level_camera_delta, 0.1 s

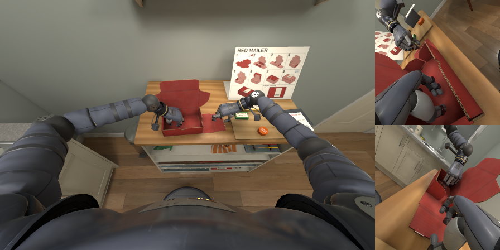R 184 597 412, -26 96 -2, -96 -26 -8, 32, tips 16 14 108, 16 80 109, 6 43 74, -10 40 66, -21 39 60. L -74 597 394, -11 98 17, -99 -10 -9, 22, tips 15 -26 125, 23 -61 124, 6 -67 126, -10 -40 66, -22 -39 60. Base. Head 0 57. Camera 1496, 0 84 54, 100 0 0

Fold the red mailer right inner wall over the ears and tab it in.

R502510504499499500501t500500500i499500500m500500500r500500500l500500500 L499515498499500503509t499500500i503482503m500500500r500500500l500500500 B500500500
